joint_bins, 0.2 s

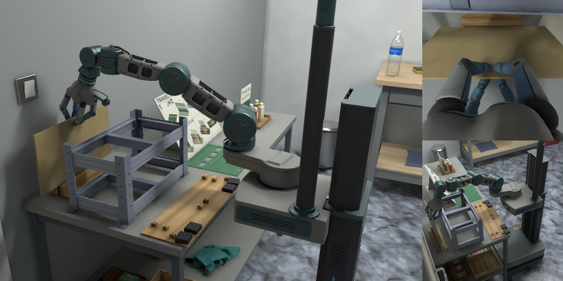R joints 10 -32 48 37 24 70 -50, 801 130 266, 41 2 -91, 62 72 29, 15, tips 0 -16 157, 17 0 157, 0 18 157, -18 0 157. Torso joints 582. Base. Camera -263 1274 791, 38 -84 -38, -91 -42 1

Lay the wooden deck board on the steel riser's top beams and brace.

111 145 109 137 145 136 110 1 128 128 128 128 128 128 128 128 128 128 128 128 128 128 128 128
